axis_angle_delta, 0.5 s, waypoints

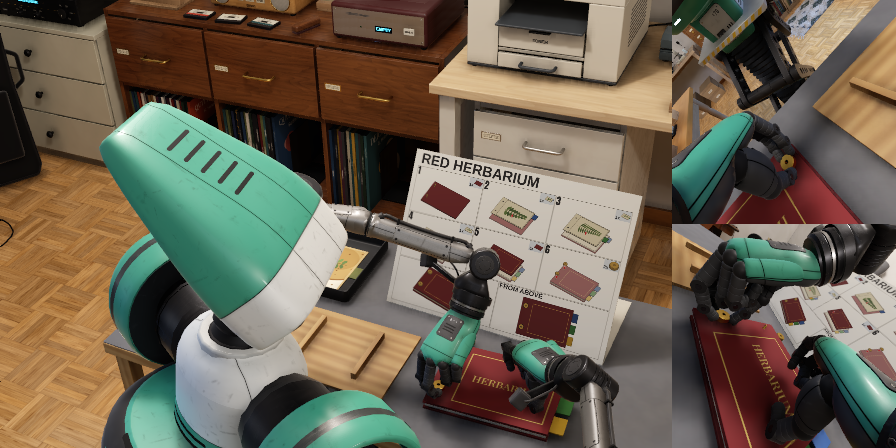R 535 37 26, 7 33 -94, 18 92 34, 30, tips 16 16 107, 16 78 108, 6 44 75, -10 40 66, -22 39 60. L 428 115 34, 0 0 -100, 96 26 0, 13, tips 15 -33 124, 24 -61 125, 6 -61 125, -10 -42 56, -22 -42 51. Base. Camera -260 -785 1131, 41 72 -56, 84 -53 -7

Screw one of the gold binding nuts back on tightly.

right position: -0.1 0.0 -0.5; rotation: 0.93 0.37 0.06 0.5; gripper: 3.1; thumb: 0.0 -0.1 0.0; index: 0.0 -0.1 -0.1; middle: 0.0 0.0 0.0; ring: 0.0 0.0 0.0; little: 0.0 0.0 0.0
left position: 0.1 0.1 0.0; rotation: 0.00 0.00 1.00 32.7; gripper: 1.9; thumb: 0.0 0.3 0.0; index: 0.0 -0.3 0.0; middle: 0.0 -0.3 0.1; ring: 0.0 0.1 0.0; little: 0.0 0.0 0.0
base: 0.0 0.0 0.0
